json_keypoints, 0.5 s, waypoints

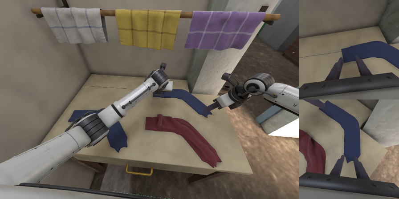R 544 -279 846, 29 18 -94, 52 -85 0, 39. L 654 4 843, 57 0 -82, 0 -100 -1, 51. Base. Head 6 49. Camera 148 8 1337, 66 7 -75, 10 -100 0
{"right": {"points": [509.6, -300.7, 958.4, 529.0, -253.4, 845.9, 560.0, -303.9, 845.6]}, "left": {"points": [585.3, 3.3, 941.5, 653.5, -31.9, 842.7, 653.7, 39.0, 843.0]}, "base": [0.0, 0.0, 0.000], "head": [0.099, 0.850]}

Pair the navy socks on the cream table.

{"right": {"points": [535.6, -298.5, 919.5, 553.6, -250.0, 806.6, 587.2, -304.8, 806.7]}, "left": {"points": [621.0, 7.8, 904.6, 688.9, -24.3, 806.0, 689.7, 37.6, 805.8]}}
